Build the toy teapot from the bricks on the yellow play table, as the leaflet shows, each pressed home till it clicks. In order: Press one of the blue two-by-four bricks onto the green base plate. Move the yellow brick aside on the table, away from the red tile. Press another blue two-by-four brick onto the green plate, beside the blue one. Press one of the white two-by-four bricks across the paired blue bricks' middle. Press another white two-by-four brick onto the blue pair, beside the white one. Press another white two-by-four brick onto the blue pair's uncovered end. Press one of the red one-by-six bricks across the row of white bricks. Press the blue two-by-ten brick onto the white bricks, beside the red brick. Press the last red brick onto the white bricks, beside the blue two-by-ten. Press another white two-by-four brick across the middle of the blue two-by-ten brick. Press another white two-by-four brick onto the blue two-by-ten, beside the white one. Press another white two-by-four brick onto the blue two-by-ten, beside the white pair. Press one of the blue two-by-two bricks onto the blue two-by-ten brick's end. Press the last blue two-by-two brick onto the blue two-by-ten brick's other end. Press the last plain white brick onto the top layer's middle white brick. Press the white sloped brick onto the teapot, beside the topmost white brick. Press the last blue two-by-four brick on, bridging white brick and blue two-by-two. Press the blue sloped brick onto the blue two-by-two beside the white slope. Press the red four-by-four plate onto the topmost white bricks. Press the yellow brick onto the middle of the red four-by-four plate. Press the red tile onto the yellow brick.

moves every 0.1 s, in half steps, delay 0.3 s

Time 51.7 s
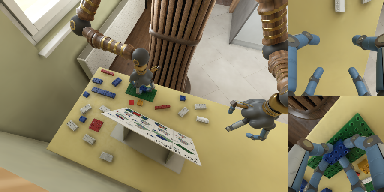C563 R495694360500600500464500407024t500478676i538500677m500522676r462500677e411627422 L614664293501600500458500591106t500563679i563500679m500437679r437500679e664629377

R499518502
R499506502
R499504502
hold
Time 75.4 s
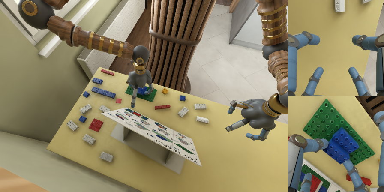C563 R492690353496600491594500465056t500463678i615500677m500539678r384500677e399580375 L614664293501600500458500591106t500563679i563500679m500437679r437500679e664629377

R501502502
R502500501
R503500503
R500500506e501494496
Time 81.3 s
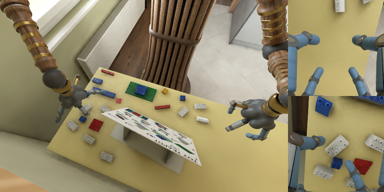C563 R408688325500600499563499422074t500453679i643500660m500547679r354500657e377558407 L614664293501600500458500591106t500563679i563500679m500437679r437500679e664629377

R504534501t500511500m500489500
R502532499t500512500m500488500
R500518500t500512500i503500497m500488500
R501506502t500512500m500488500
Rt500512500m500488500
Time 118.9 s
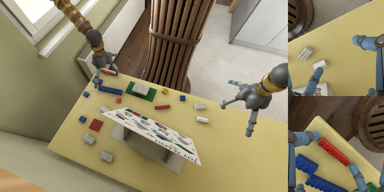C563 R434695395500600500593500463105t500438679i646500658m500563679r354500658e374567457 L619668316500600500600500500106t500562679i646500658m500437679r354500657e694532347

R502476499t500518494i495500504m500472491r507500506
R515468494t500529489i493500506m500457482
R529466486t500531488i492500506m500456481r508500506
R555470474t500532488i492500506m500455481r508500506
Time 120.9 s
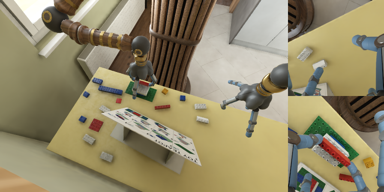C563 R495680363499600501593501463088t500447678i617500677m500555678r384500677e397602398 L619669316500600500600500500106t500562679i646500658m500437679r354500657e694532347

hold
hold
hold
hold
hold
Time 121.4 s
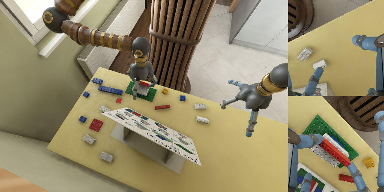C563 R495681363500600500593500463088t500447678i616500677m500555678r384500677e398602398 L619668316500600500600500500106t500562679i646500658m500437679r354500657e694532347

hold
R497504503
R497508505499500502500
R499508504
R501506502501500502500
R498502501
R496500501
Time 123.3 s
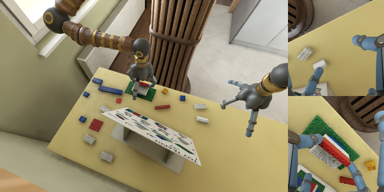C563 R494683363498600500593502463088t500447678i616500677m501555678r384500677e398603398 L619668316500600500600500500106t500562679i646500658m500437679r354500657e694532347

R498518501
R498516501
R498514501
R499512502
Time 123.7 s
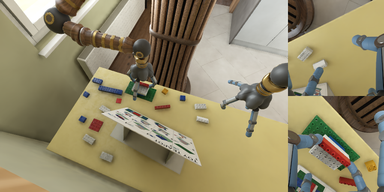C563 R495684363498600500593502463088t500446678i616500677m501554678r384500677e399603398 L619668316500600500600500500106t500562679i646500658m500437679r354500657e694532347

R499506502
R499500504
hold
hold
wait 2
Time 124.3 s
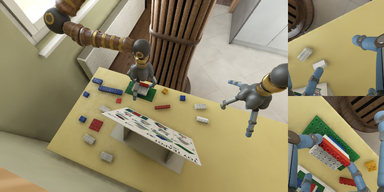C563 R495684363498600500593502463088t500446678i616500677m500554678r384500677e399603398 L619669316500600500600500500106t500562679i646500658m500437679r354500657e694533347

R501500502t500517495m500476493
R501498502t500501500m500499500
R499498502t500499500m500501500
R499496502t500499500m500501500
Rt500498500m500501500
R499496502t500498500m500501500
R499486502t500494500i512500493m500505500r488500493
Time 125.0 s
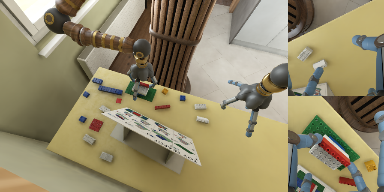C563 R495684363498600500593502463092t500445679i616500677m500556678r384500677e399603398 L619668316500600500600500500106t500562679i646500658m500437679r354500657e694532347

R499478502t500495500i517500490m500506500r483500491
R501474502i521500487m500504501r476500485
R501478502i516500489r482500488
R499488502i512500491r487500490
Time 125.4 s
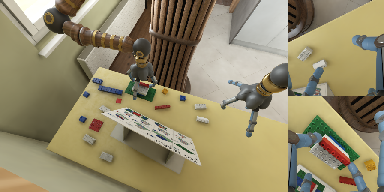C563 R495682364498600500593502463097t500442679i618500676m500558678r383500677e398603398 L619668316500600500600500500106t500562679i646500658m500437679r354500657e694532347

Ri509500493r493500494
Rr496500496
hold
Rt500502500i501500499m500497500r498500498
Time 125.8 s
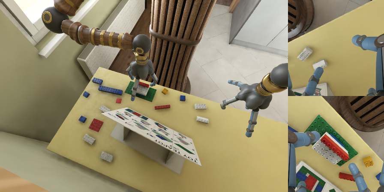C563 R495678364498600500593502463105t500438679i639500663m500563679r359500662e398602397 L619668316500600500600500500106t500562679i646500658m500437679r354500657e694532347

R498498501499500498500t500508500m500491500
R498498499499498496500t500512500m500488500
R498500499t500512500m500488500
R498500501499500498500t500512500m500487500
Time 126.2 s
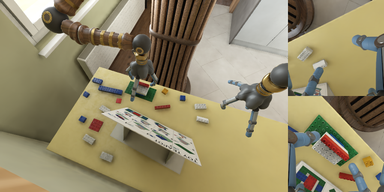C563 R495678364498600500593502463104t500438679i645500658m500562679r355500658e398602397 L619668316500600500600500500106t500562679i646500658m500437679r354500657e694532347

Rt500511500m500487500
Rt500512500m500487500
Rt500512500m500487499
Rt500503499m500494498r501500501
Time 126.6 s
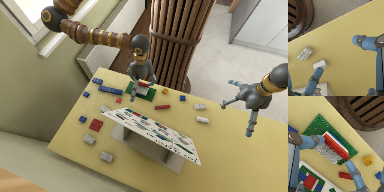C563 R495678363500600500593500464077t500452679i646500658m500549679r354500657e397601398 L619668316500600500600500500106t500562679i646500658m500437679r354500657e694532347

R499502502t500513495i495500504m500480492r505500505
Rt500503500i501500500m500497500r500499500
R501504502t500509497i498500502m500488496r503500502
R501506502t500495503i503500498m500507504r498500498
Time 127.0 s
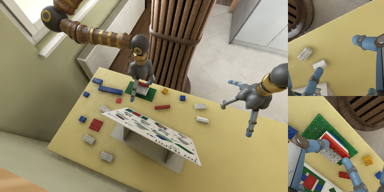C563 R495678363500600500593500464049t500466679i646500658m500534679r354500657e397601398 L619668316500600500600500500106t500562679i646500658m500437679r354500657e694532347

R499510502t500502499i500501500m500497499r497500498
R499514502t500496503i501500499m500507504
R499514502r496500496
R497516503t500498501m500503502r498500498
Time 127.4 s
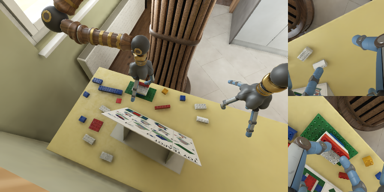C563 R495679363500600500593500464033t500472676i645500659m500525675r360500663e397602398 L619668316500600500600500500106t500562679i646500658m500437679r354500657e694532347

Rt500502500i495500504m500498500r504500503
Rt500503499i492500506m500496499r508500506
R497506503i492500506
R499498502t500503499i492500506m500497499r508500506
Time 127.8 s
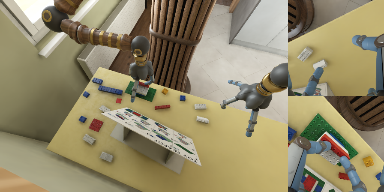C563 R495680363500600500593500464036t500471677i645500658m500526676r355500658e397602399 L619668316500600500600500500106t500562679i646500658m500437679r354500657e694532347

R501494502t500495503i507500495m500509504r494500495
Rt500493503i508500494r493500495
Rt500494503i509500493r492500494
Rt500498501r496500496
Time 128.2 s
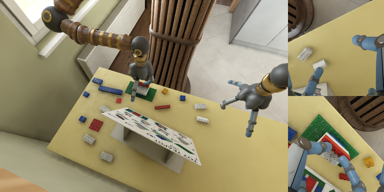C563 R494680363500600500593500464029t500474676i637500664m500523675r363500664e397602399 L619669316500600500600500500106t500562679i646500658m500437679r354500657e694533347

R499502502m500504502
R501510502
R502516501m499504502
R501520502m499506503r500500501
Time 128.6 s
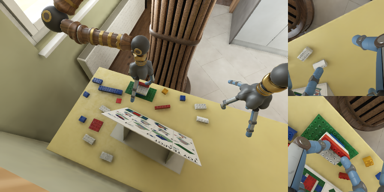C563 R495679363500600500593500464041t500468679i646500658m500530678r356500659e397601399 L619668316500600500600500500106t500562679i646500658m500437679r354500657e694532347

R497524503m499508504
R497524503m499509505r500500501
R497522503m499510506
R497510503m499511506
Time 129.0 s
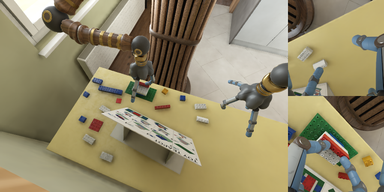C563 R495680363501600499593499464039t500468679i646500657m500527676r354500657e397602399 L619668316500600500600500500106t500562679i646500658m500437679r354500657e694532347

R497498503m499512507
R499498502
Rm499511505
Rm500504502
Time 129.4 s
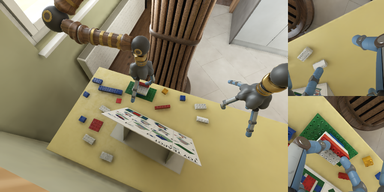C563 R495679363501600499593499464040t500469679i646500657m500528676r354500658e397602399 L619669316500600500600500500106t500562679i646500658m500437679r354500657e694533347

Rm500504501
Rm500503501
hold
R499500502500500500500m501503501
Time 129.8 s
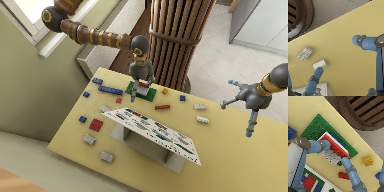C563 R495679363501600500593499464046t500468679i646500657m499534680r354500658e397602399 L619668316500600500600500500106t500562679i646500658m500437679r354500657e694532347

Rm501502500
hold
Rm501501500
hold
Rm500500499
Rt500494499m500506499
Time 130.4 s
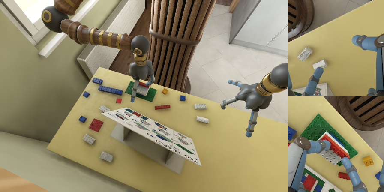C563 R495679363500600500593499464047t500468679i646500657m500534680r354500658e397602399 L619668316500600500600500500106t500562679i646500658m500437679r354500657e694532347

R499498502t500488500m500512499
Rt500480500m500515500
Rt500474500m500520500
Rt500474499m500518500
Rt500482500m500518500
Rt500487500m500517500
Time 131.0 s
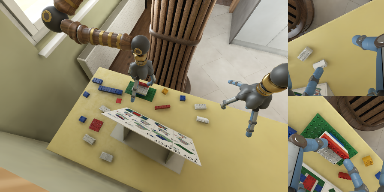C563 R495679363500600500593500464066t500458679i646500657m500543679r354500658e397602399 L619668316500600500600500500106t500562679i646500658m500437679r354500657e694532347

Rt500488501m500518500
Rt500486500m500518500
Rt500484500m500519500
Rt500483500m500519500
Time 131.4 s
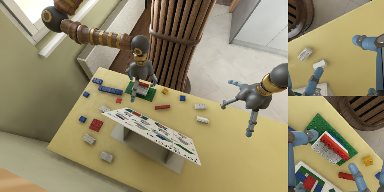C563 R495679363500600500593500464113t500431678i646500657m500564679r354500658e397602399 L619668316500600500600500500106t500562679i646500658m500437679r354500657e694532347

Rt500483500m500519499
Rt500485501m500518500
Rt500484500m500517499
hold
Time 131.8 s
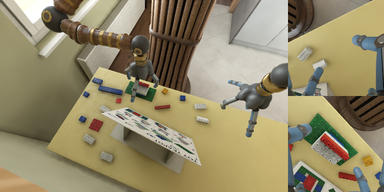C563 R495679363500600500593500464154t500413679i646500657m500587679r354500658e397602399 L619668316500600500600500500106t500562679i646500658m500437679r354500657e694532347

Rt500493500m500506500
Rt500497500
Rt500499500
hold
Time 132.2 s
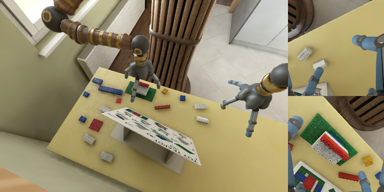C563 R495679363500600500593500464195t500393679i646500657m500608678r354500658e397602399 L619668316500600500600500500106t500562679i646500658m500437679r354500657e694532347

hold
R501498502
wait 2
R499498502
R499494502
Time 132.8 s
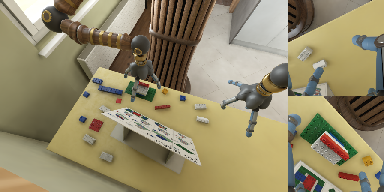C563 R495679363500600500593500464195t500390679i646500657m500610679r354500658e397602398 L619668316500600500600500500106t500562679i646500658m500437679r354500657e694532347

R498488501
R492482500
R482482501
R467484501500498500500
R449488497500496500500
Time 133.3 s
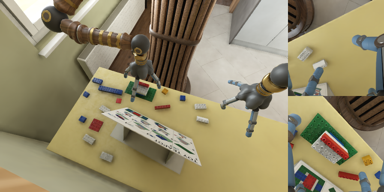C563 R495677363500600500593500464195t500390679i646500657m500610679r354500658e397601398 L619668316500600500600500500106t500562679i646500658m500437679r354500657e694532347

R441494496500496500500
R439498496500496500500
R439502496500496500500
R439508496
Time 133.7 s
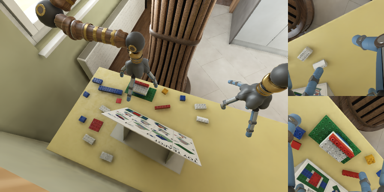C563 R488674362500600500594499465195t500390679i646500657m500610679r354500658e392596402 L619668316500600500600500500106t500562679i646500658m500437679r354500657e694532347

R439512496500496500500
R441514498500496500500
R441518498500496500500
R441520496
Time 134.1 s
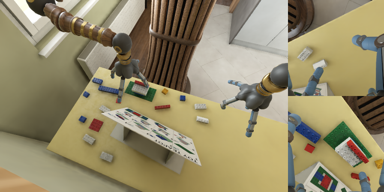C563 R474675361500600500595500468195t500390679i646500657m500610679r354500658e384588411 L619668316500600500600500500106t500562679i646500658m500437679r354500657e694532347

R441520496499496502500
R443522497
R446524499500496500500
R449522497
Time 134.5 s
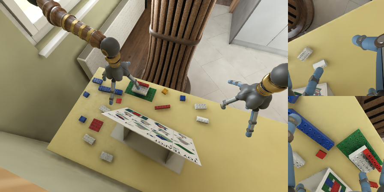C563 R461679360501600500596499471195t500390679i646500657m500610679r354500658e380582420 L619668316500600500600500500106t500562679i646500658m500437679r354500657e694532347

R456518498500498500500
R464516498
R473512499
R482508501
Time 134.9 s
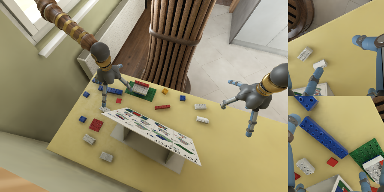C563 R449684359500600500597500474195t500390679i646500657m500610679r354500658e377579425 L619668316500600500600500500106t500562679i646500658m500437679r354500657e694532347

R488504501
hold
hold
hold
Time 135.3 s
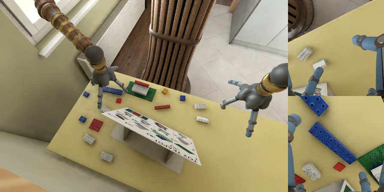C563 R443687358500600500597500475195t500390679i646500657m500610679r354500658e377577428 L619668316500600500600500500106t500562679i646500658m500437679r354500657e694532347

hold
hold
R502500501
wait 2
Rt500501500m500499500
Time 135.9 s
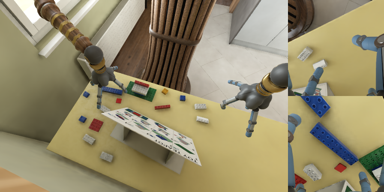C563 R442687358500600500597500475195t500390679i646500657m500610679r354500658e376577428 L619668316500600500600500500106t500562679i646500658m500437679r354500657e694532347

R501500504498498501500t500506500m500493500
R501504504t500512500m500488500
R499516504500498500500t500504501i499500501m500494502
R499526502t500514503i496500503m500479504r503500503
R500526500t500499499i499500500m500498499r500500499
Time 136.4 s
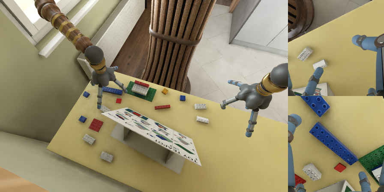C563 R443687358500600500597500475195t500392679i646500657m500608679r354500658e377578428 L619668316500600500600500500106t500562679i646500658m500437679r354500657e694532347

R501522502i501500499m500501498r499500499
Rt500497498m500507497r498500498
R501502502t500507501i500500501m500491501r500500501
Rt500520503i493500506m500470502r507500506
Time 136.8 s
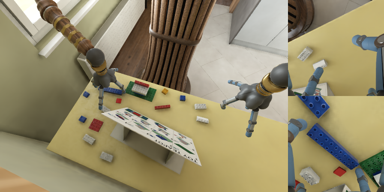C563 R443692358500600500597500476166t500405681i643500660m500591682r356500660e377580428 L619668316500600500600500500106t500562679i646500658m500437679r354500657e694532347

Rt500500499i499500500m500501499r500501500
Rt500498498i502500498m500506498r499500499
Rt500507500i505500496m500490500r496500496
R499500502t500524501i501500499m500464498r501500501
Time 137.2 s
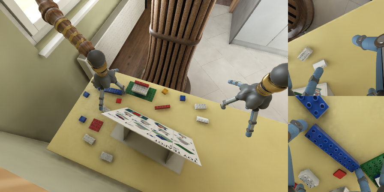C563 R443694358500600500597500476159t500408681i644500659m500587681r355500659e378581428 L619668316500600500600500500106t500562679i646500658m500437679r354500657e694532347

Rt500537498i495500504m500445492r506500505
Rt500508500i502500498m500493500r496500496
Rt500522499i499500500m500475499r498500498
R501498502t500535497i497500503m500455494r501500500
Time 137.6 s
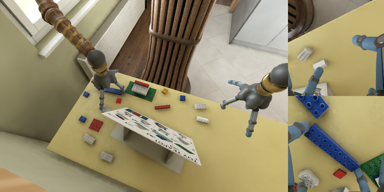C563 R443694358500600500597500476154t500411680i643500661m500585680r359500662e378581428 L619668316500600500600500500106t500562679i646500658m500437679r354500657e694532347

R501486502t500537497i492500506m500450493r505500504
R502472501t500538496i492500506m500446491r505500504
R517456501500502500500i492500506r504500503
R534444501500504500500i492500505m500447491r503500502
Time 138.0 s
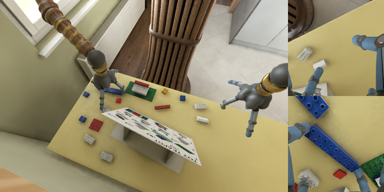C563 R443694358500600500597500476153t500413679i640500662m500585679r362500665e378581428 L619668316500600500600500500106t500562679i646500658m500437679r354500657e694532347

R556436499500504500500t500536497i492500505m500449492r503500502
R575434500500506500500
R587444501500508500500t500534497i493500504m500452493r501500501
R596460500500508500500t500533498i494500503m500453494r502500501
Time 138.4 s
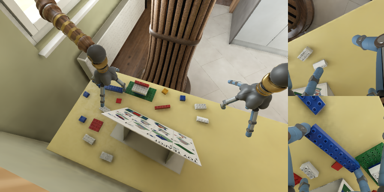C563 R447685358500600500597500474152t500413679i631500670m500585679r369500669e377578427 L619668316500600500600500500106t500562679i646500658m500437679r354500657e694532347

R603480498502506499500t500532497m500454494r501500500
R603498498502506499500t500532498i496500502m500455495
R598512500500506500500t500531498i496500502
R587518501499506498500e555548435
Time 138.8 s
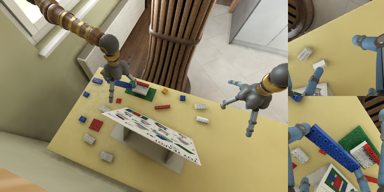C563 R465673358500600499595500469152t500413679i622500674m500585679r371500671e381582415 L619668316500600500600500500106t500562679i646500658m500437679r354500657e694532347

R566516500e543536453
R542512503t500536496m500448491
R519506503t500538496i499500500m500447491
R503502503498500501500
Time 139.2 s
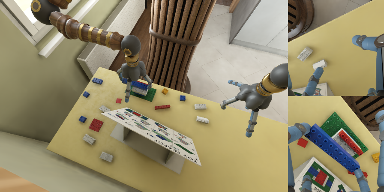C563 R487674357500600500593500464152t500413679i618500677m500585679r377500675e392594399 L619669316500600500600500500106t500562679i646500658m500437679r354500657e694532347

R499500502i499500500
hold
R499500502
R497512503
